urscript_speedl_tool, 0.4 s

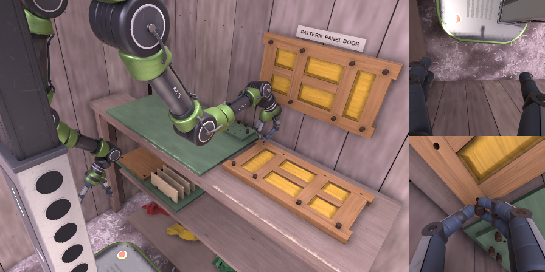R 293 657 1031, 0 100 5, -96 1 -28, 4, tips 0 -10 144, 12 11 146, -12 11 146. L -443 956 922, -12 98 -13, -68 -17 -72, 126, tips 0 75 145, 12 -74 147, -12 -74 147. Base. Camera 1574, 3 54 84, 100 -5 0

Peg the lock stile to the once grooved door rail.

speedl(in_tool([-0.001, -0.003, 0.014, -0.10, 0.02, 0.00]), a=5) # right
rq_move(255) # right
set_thumb([0.000, 0.000, 0.000]) # right
set_index([0.000, 0.000, 0.000]) # right
set_middle([0.000, 0.000, 0.000]) # right
speedl(in_tool([0.000, 0.000, 0.000, 0.00, 0.00, 0.00]), a=5) # left
rq_move(0) # left
set_thumb([0.000, 0.000, 0.000]) # left
set_index([0.000, 0.000, 0.000]) # left
set_middle([0.000, 0.000, 0.000]) # left
set_base([0.000, 0.000, 0.000])
